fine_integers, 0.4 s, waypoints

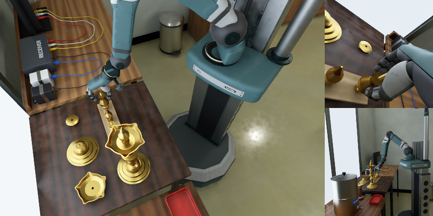R 401 -343 96, 0 0 -100, 68 -73 0, 42, tips 15 19 124, 21 75 126, 4 75 125. Base. Camera 670 218 855, -43 -35 -83, -64 77 1
40114,-34339,9555,29172,11546,-9,4168,1517,1858,12450,2126,7508,12557,387,7544,12513,0,0,0

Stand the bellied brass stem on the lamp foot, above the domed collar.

40108,-34295,9426,29293,11448,30,3198,1517,2358,12450,2126,6908,12557,387,7044,12513,-4,0,2
